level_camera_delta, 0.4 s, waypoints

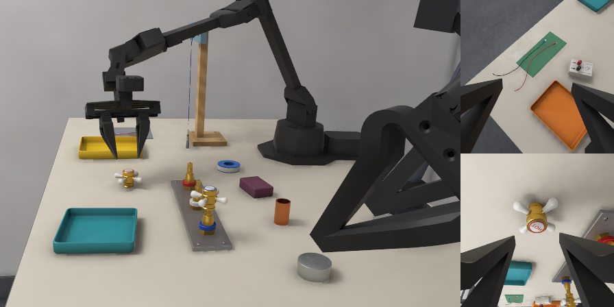R -192 305 955, 18 89 -42, 92 0 40, 42. L 75 97 223, -54 77 34, 59 6 80, 66. Camera 374, 2 29 96, 100 -6 0

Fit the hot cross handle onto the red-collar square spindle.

R505544492501500500500 L500500500500500500500
